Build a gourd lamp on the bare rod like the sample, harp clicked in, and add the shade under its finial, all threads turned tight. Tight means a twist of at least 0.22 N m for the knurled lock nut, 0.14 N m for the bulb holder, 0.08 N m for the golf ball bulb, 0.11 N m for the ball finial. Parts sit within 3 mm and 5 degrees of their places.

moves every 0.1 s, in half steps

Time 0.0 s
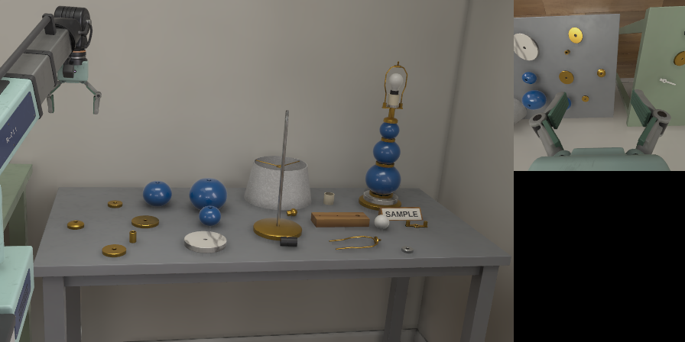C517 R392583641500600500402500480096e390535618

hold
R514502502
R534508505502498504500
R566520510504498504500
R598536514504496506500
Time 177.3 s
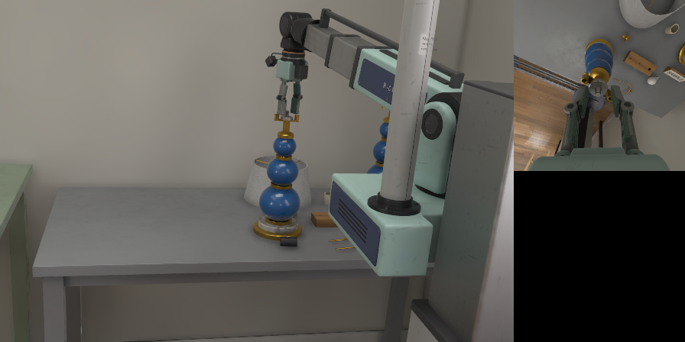C517 R531576678498600501575501566038e543524656

R583500444509448534500
R596546432513436544500
R592584426513430550500
R574616434513436548500
R555638441511444546500
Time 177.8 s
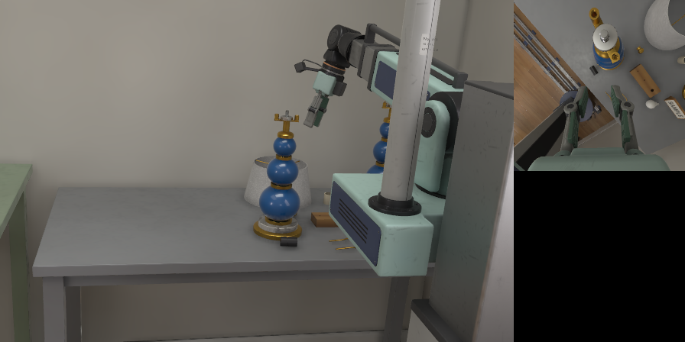C517 R548586666469595501540512591038e572535642

R541648451511452544497
R529654459511460542500
R519658464509466538500
R511662470509472536500
R505664474511478534500
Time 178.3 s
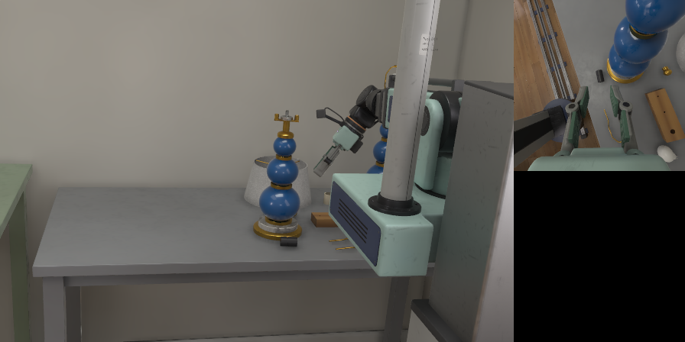C517 R554617658443582494509513599035e590567637

R496664480513482534500
R488660484515486532500
R478652487515488528500
R470628491515490522500
R466598493512492516500
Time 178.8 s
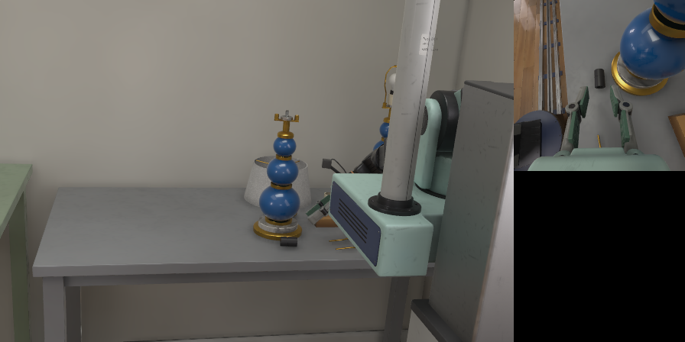C517 R551649654426568494496504600035e595600635

R470562495508496510500
R482532498
hold
hold
hold
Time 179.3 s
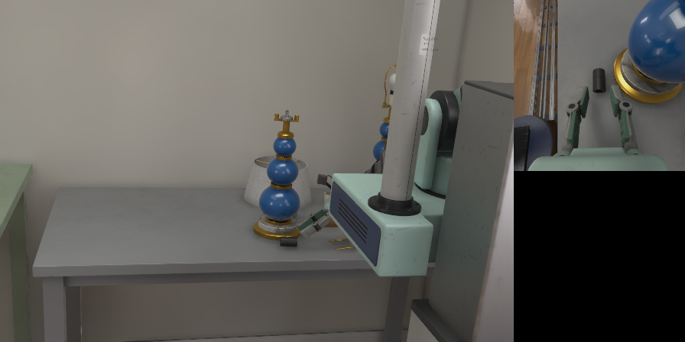C517 R547657654424564495494500600035e593608635

R486512498
R474522495
R460534495
R456538497
R460534497
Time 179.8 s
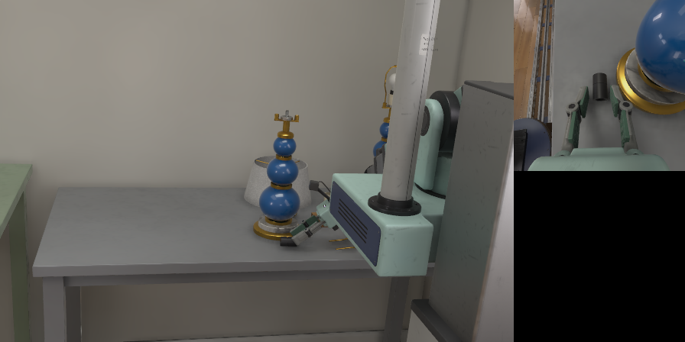C517 R541662653424564495494500600035e589612635

R468526497
R480516500
hold
hold
R500500500
R500500500500500500465
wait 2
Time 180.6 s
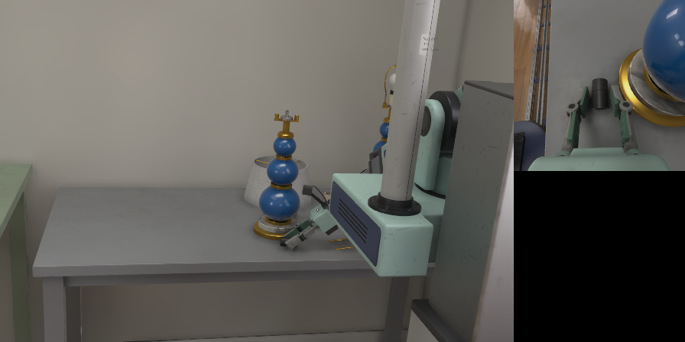C517 R537665653424564495494500600035e585615635

hold
hold
hold
hold
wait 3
R500482500
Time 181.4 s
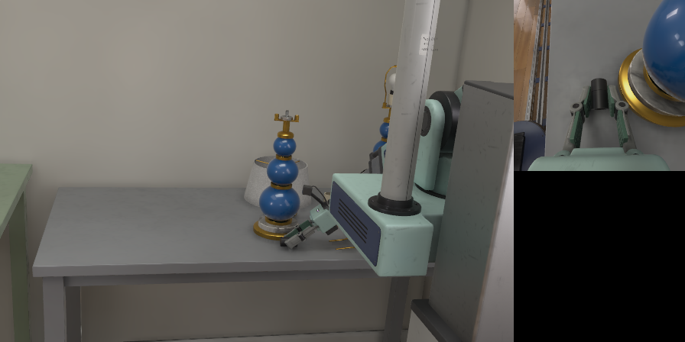C517 R537665653424564495494500600026e585615635

R500462500502500500500
R500436498504498500500
R498414496508498502500
R492384490514494502500
R486358486522488503500
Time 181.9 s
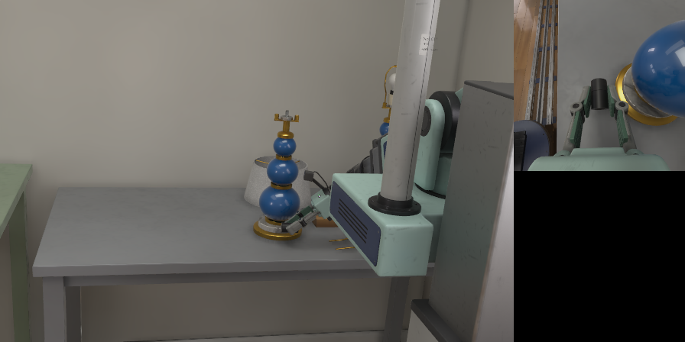C517 R537652653424564497493497600026e585604633

R480340484536478497500
R478332485550468489500
R474330491564458481500
R472328497575452476500
R474330509583446472500
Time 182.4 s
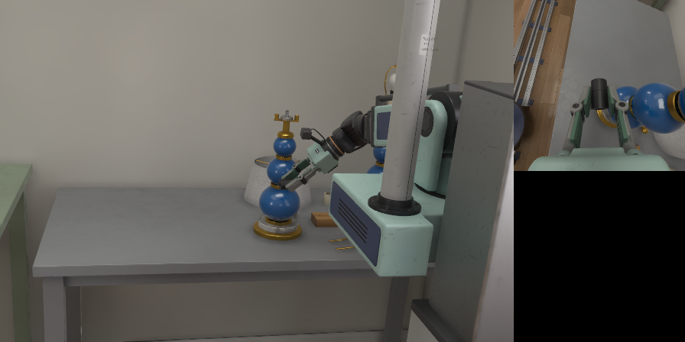C517 R533618650429571503469465588026e579573625

R475332521589442466500
R477338533591440460500
R479346546591442454500
R485356560591442450500
R490368570589444444500
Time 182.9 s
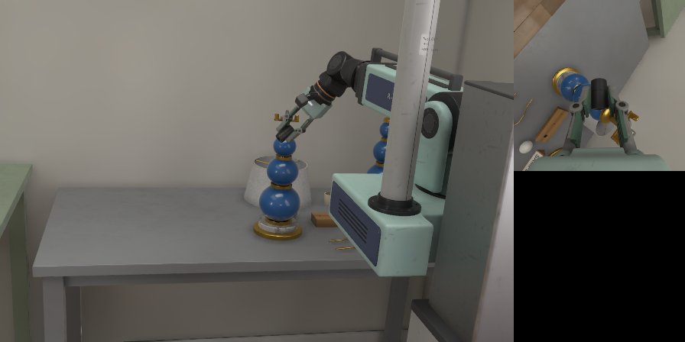C517 R528586657445580525428440535026e569543619

R496382578586444436500
R500398582580446430500
R506424582572450426500
R510452574562454427500
R511488556545464441500
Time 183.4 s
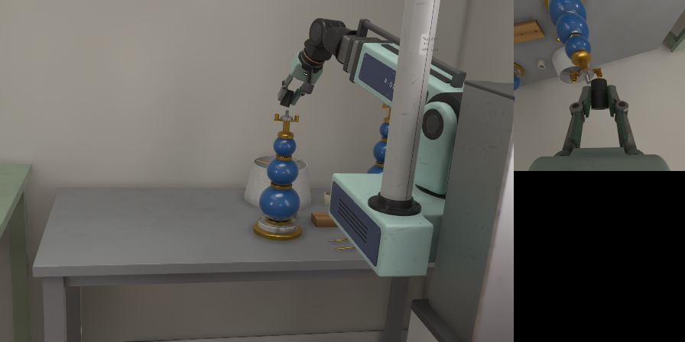C517 R529567672468579553405477477026e558528621

R509512536529476457500
R506520518515486474500
hold
hold
hold
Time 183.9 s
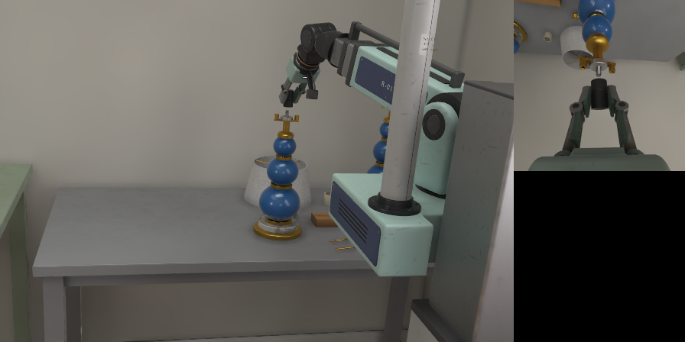C517 R530569677477577560406500465026e555531622

hold
R500508500
R500514502498500500500
R500520502
R500522502
R500524500
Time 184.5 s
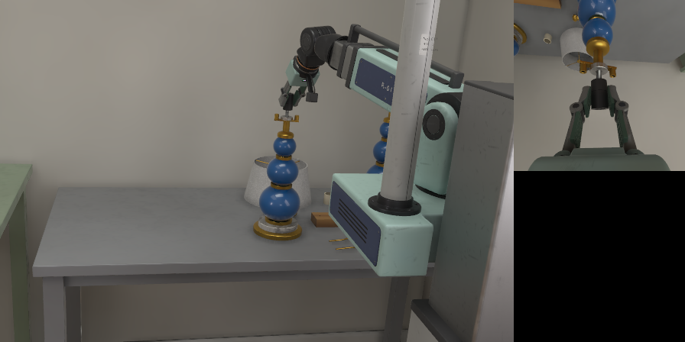C517 R530572677477577559406500465026e555532622

R500522500
hold
hold
R502504498
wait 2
R502504498500500500510
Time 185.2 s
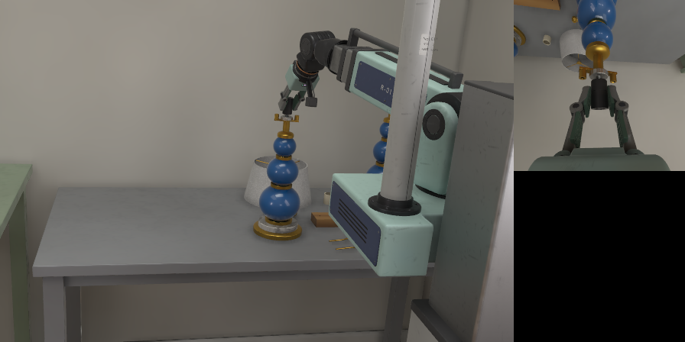C517 R530574677477577560406500465026e555535622

hold
hold
hold
R498498502492500498500
R498496502480500494500
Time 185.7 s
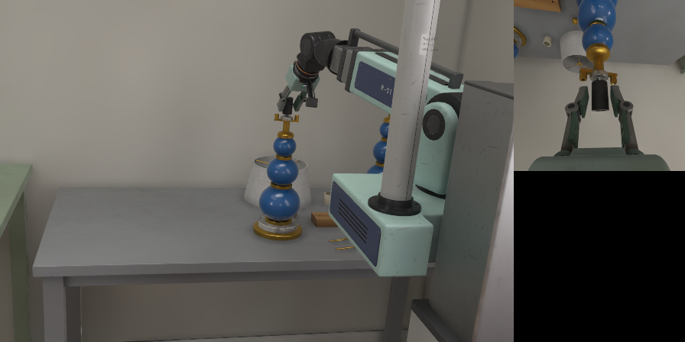C517 R530575677478578558406499465036e555535622

R498492502462500487500
R498488502446500481500
R498486504435500476500
R498488508429500472500
R498488508431500474500
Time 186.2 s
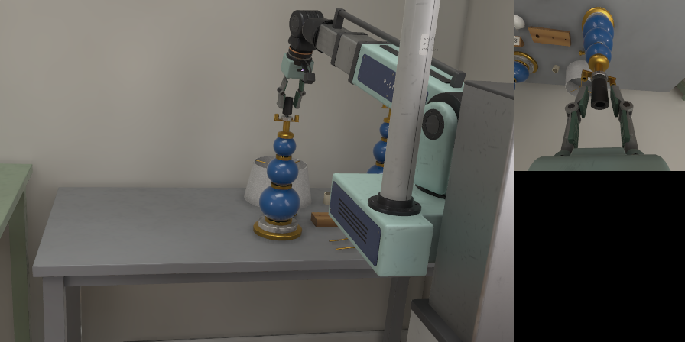C517 R530573678491597524406500465036e547524640

R498490508440500479500
R498492506456500485500
hold
R500498500488500496464
R500500500496500498500
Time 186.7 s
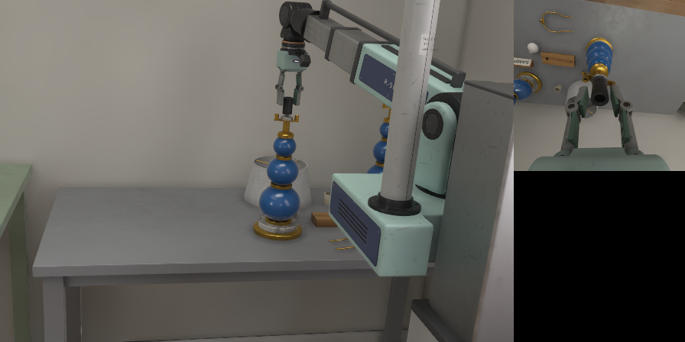C517 R529572679499600500406500465036e541520657

hold
hold
hold
hold
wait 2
R502502500500544500500
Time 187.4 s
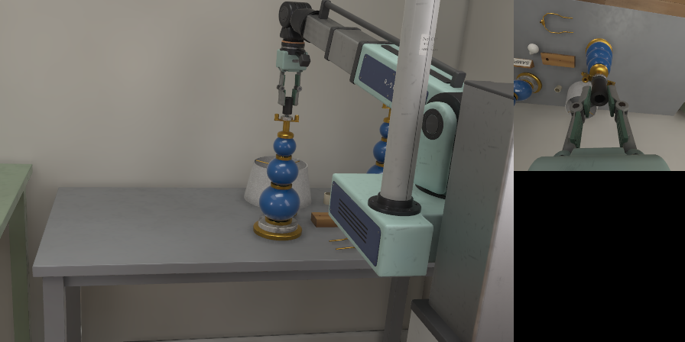C517 R529572679500600500406500465026e541520657

R502502500500590500500
R502502500500624498500
R500502500500638498500
R500502500500642498500
R502502500500644500500
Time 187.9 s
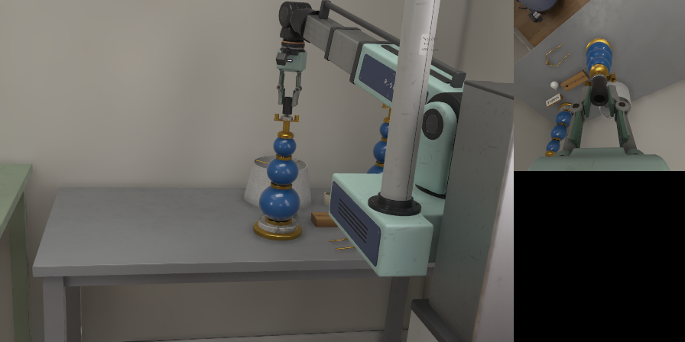C517 R529572679500600500408500540026e541520657

R502502500500644500500
R502502500500644500500
R502502500500644498500
R500502500498642500500
R500502500498642500500
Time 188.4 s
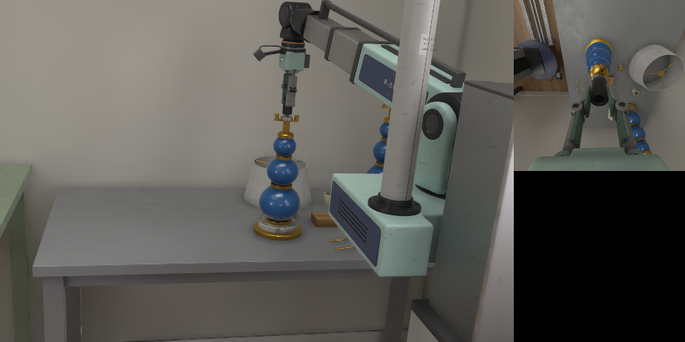C517 R529572679500600500484500599026e541520657

R500502500498644500500
R502502500498644500500
R502502502498636500500
R502502502498598500500
R502502502498556500500
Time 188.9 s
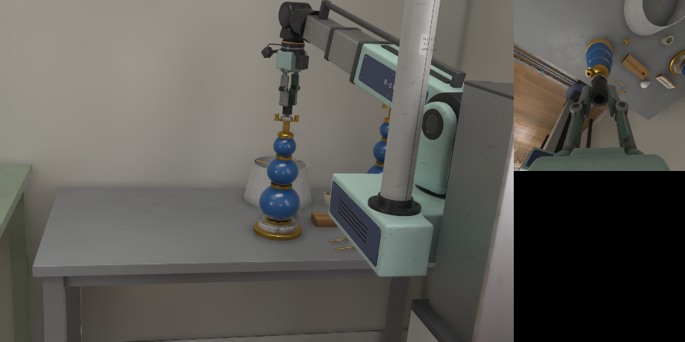C517 R529572679500600500570500571026e541520657

hold
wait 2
R500502500500500500500
hold
hold
R502502502500498500510
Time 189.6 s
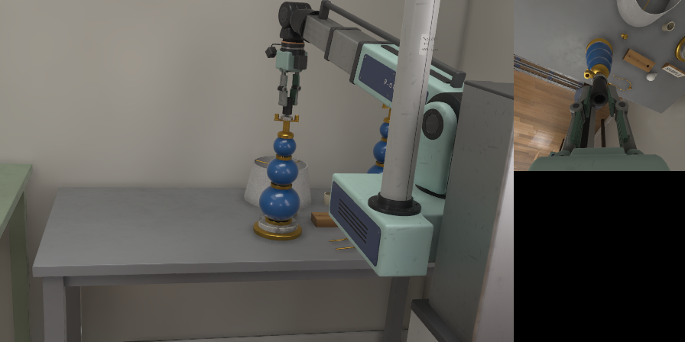C517 R529572679500600500578500563026e540520657

R502502502500498500509
hold
hold
R498500498500474500500
R498500500500426500500
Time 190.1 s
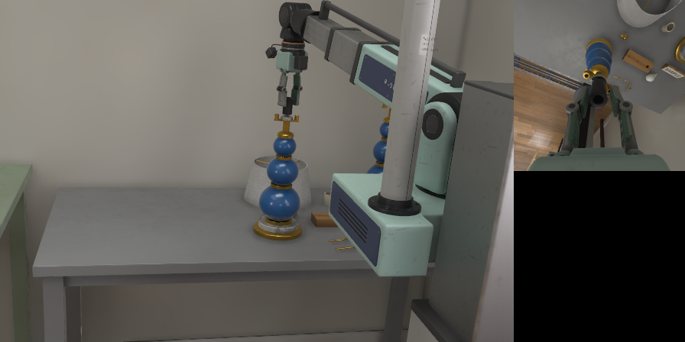C517 R529572679500600500575500566035e541521657

R500500500500384500500
R500500500500358500500
R500500500500348500500
R500500500500344500500
R500500500500342500500
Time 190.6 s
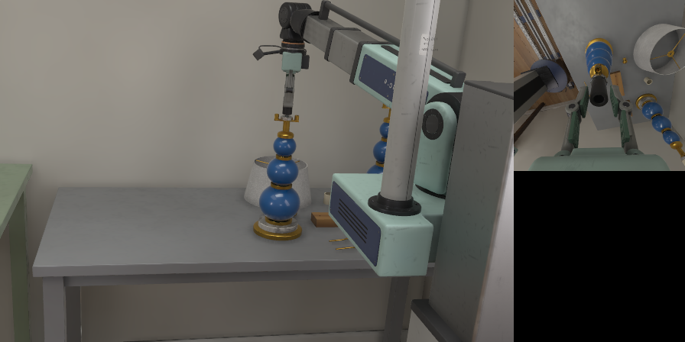C517 R529572679500600500493500600035e541521657

R500500500500342500500
R500500500500342500500
R500500500500342500500
R500500500500342500500
R500500500500342500500
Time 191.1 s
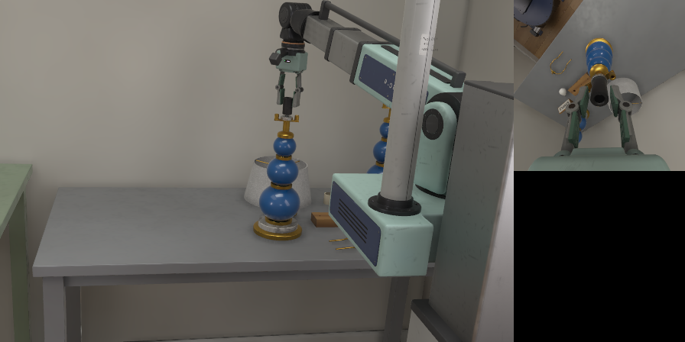C517 R529572679500600500408500539035e541521657

R500500500500342500500
R500500500500344500500
R500500500500344500500
R500500500500342500500
R500500500500342500500
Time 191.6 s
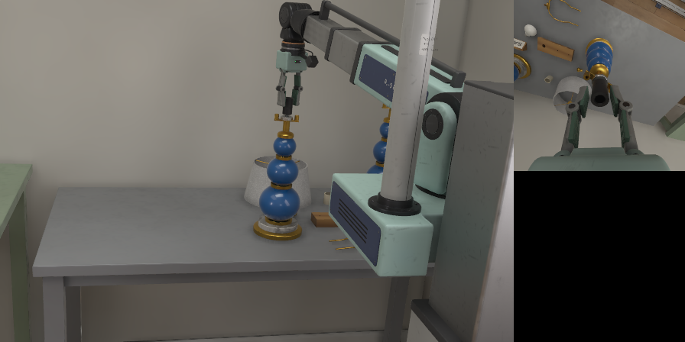C517 R529572679500600500424500435035e541520657

R500500500500342500500
R500500500500342500500
R500500500500342500500
R500500500500342500500
R500500500502344500500
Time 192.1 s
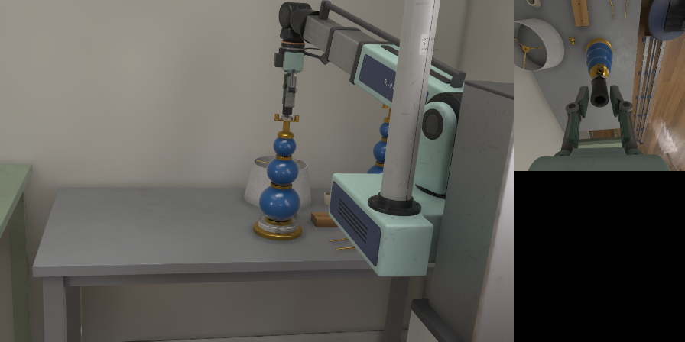C517 R529572679500600499524500403035e541520658

R500500500502344500500
R500500500500342500500
R500500500500342500500
R500500500500342500500
R500500500500370500500
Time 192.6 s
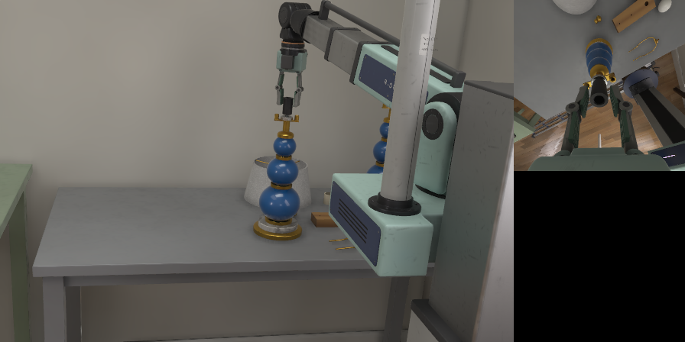C517 R529572679500600500597500477035e540520657

R500500500500416500500
R500500500500460500465
hold
hold
hold
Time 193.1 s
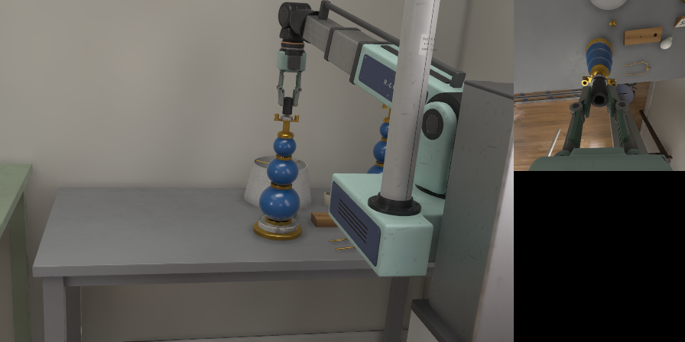C517 R529572679500600500599500514026e540520657

hold
R502500500500500500500
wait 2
R502500500500548500500
R502500500500598500500
R502500500500636500500
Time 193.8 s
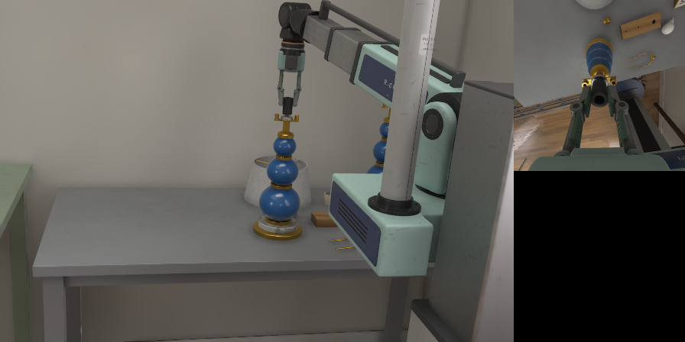C517 R529572679500600500599500484026e541520657

R500500500500652500500
R500500500500658500500
R500500500500658500500
R500500500500658500500
R500500500500658500500
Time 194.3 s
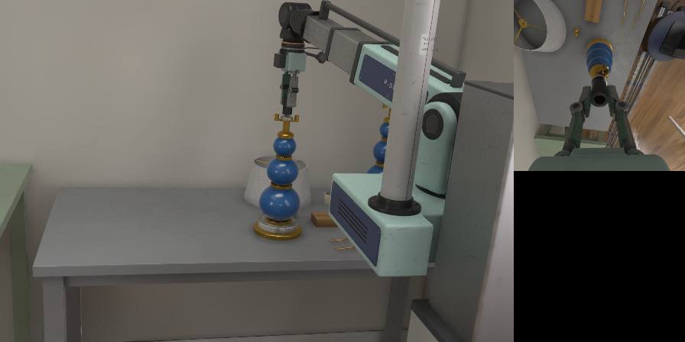C517 R529572679500600500531500405026e541521657

R500500500500658500500
R500500500500658500500
R500500502500658500500
R500500502500658500500
R500500502500656500500
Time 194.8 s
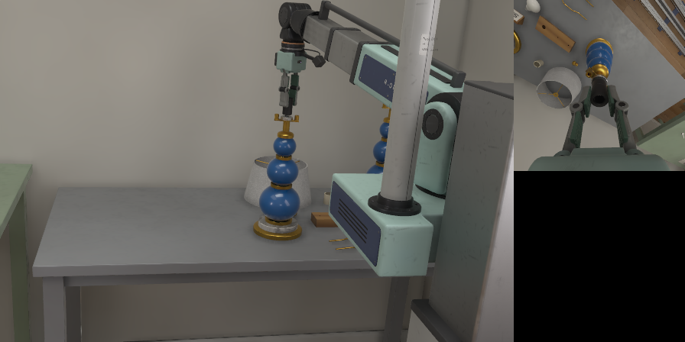C517 R529572679500600500429500430026e541521657

R500500502500656500500
R500500502500658500500
R500500502500658500500
R500500502500658500500
R502500502500658500500
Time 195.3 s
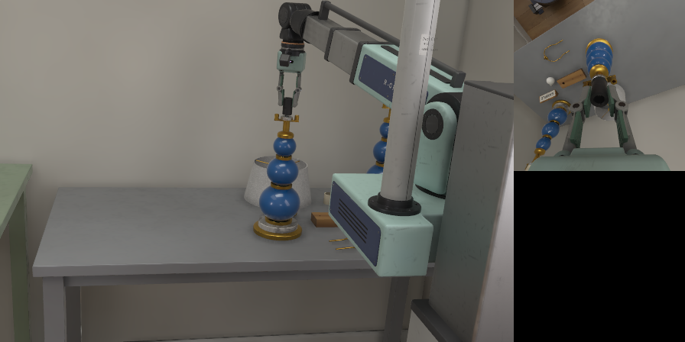C517 R529572679500600500405500531026e540521657

R502500502500658500500
R502500502500658500500
R502500502500658500500
R502500502500658500500
R502500502500658500500
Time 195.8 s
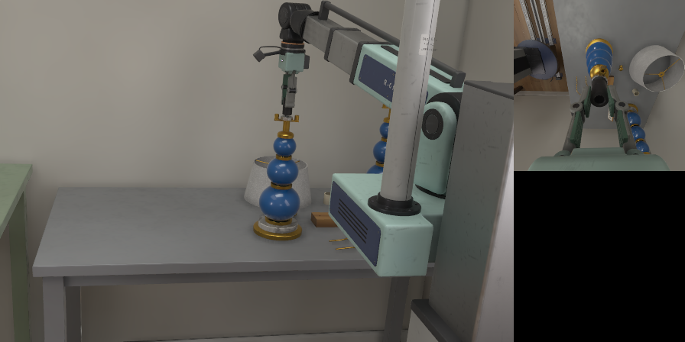C517 R529572679500600500485500599026e540521657

R502500502500658500500
R502500500500658500500
R502500500500650500500
R502500500500608500500
R502500500500562500500
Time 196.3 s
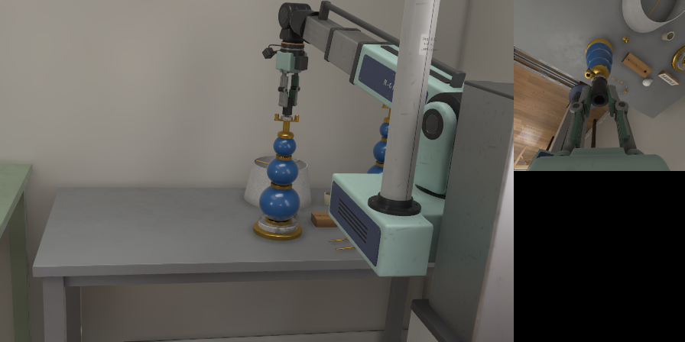C517 R529572679500600500573500568026e540521657

hold
hold
hold
hold
R502500500500498500510
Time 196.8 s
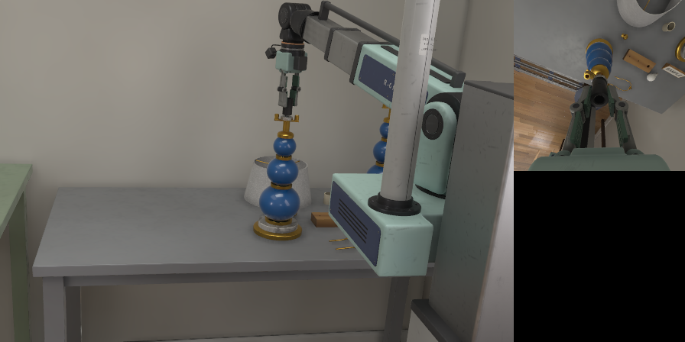C517 R529572679500600500578500563026e540521657

R502500500500498500509
hold
hold
R500500500500474500500
R500500500500428500500
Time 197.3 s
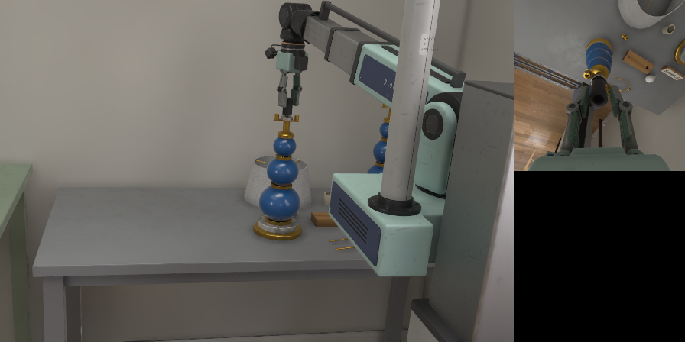C517 R529572679500600500573500569035e541521657

R500500500500384500500
R500500500500356500500
R500500500500346500500
R500500500500344500500
R500500500500344500500
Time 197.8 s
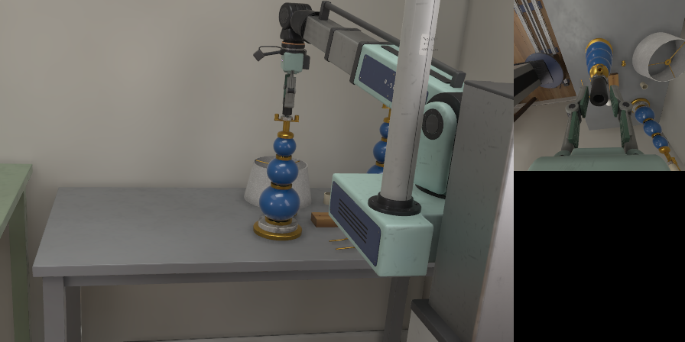C517 R529572679500600500482500598035e541521657

R500500500500342500500
R500500500500342500500
R500500500500342500500
R500500500500342500500
R500500500500342500500
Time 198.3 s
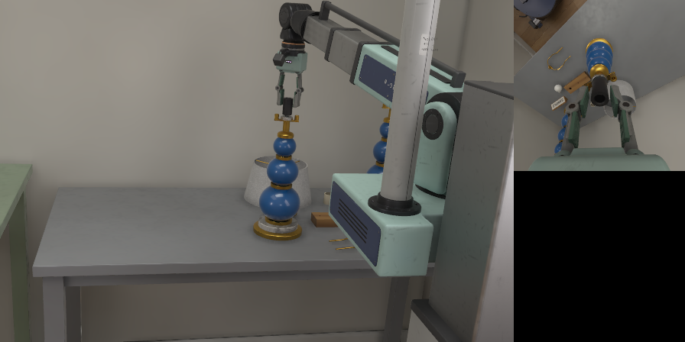C517 R529572679500600500404500528035e541521657

R500500500500342500500
R500500500500344500500
R500500500500344500500
R500500500500342500500
R500500500500342500500
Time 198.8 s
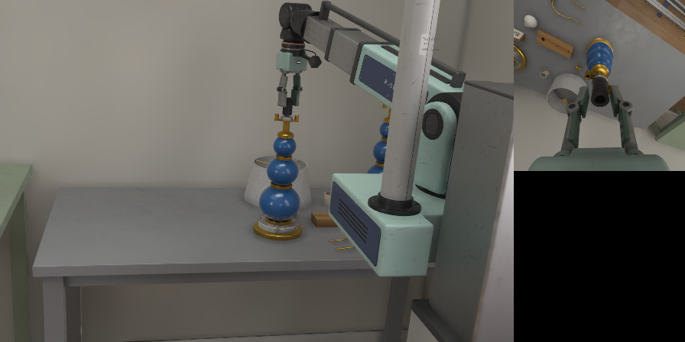C517 R529572679500600500431500427035e541521657

R500500500500342500500
R500500500500342500500
R500500500500342500500
R500500500500342500500
R498500500500344500500
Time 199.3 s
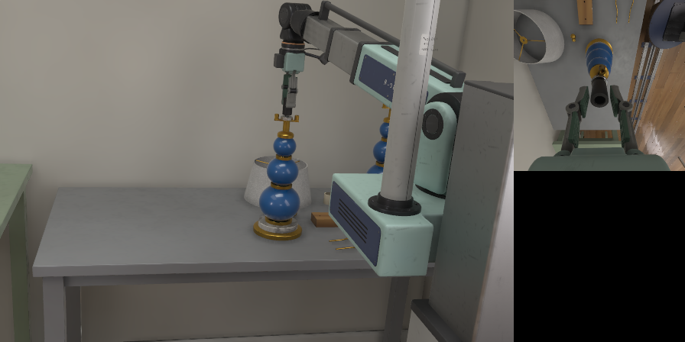C517 R529572679500600500534500406035e541521657

R498500500500344500500
R500500500500342500500
R500500500500342502500
R500500500500342502500
R500500500500370500500
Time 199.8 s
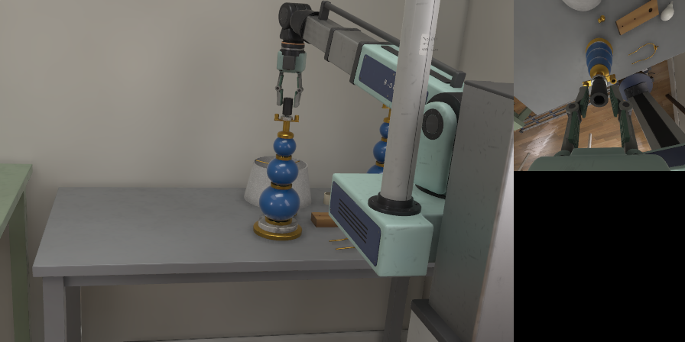C517 R529572679500600500599500487035e541521657

R500500500500416500500
R500500500500460500465
hold
hold
hold
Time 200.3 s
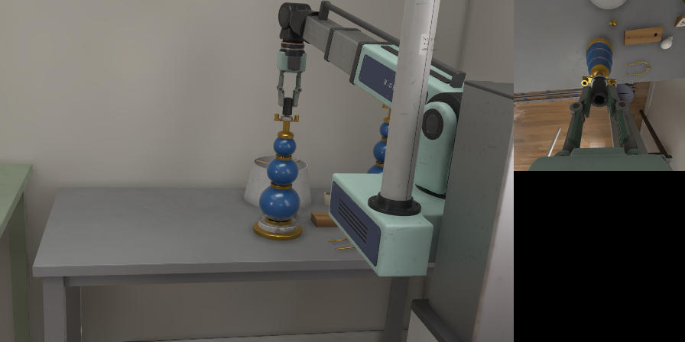C517 R529572679500600500599500514025e540521657

hold
hold
R502500500500548500500
R502500500500598500500
R502500500500636500500
R500500500500650500500
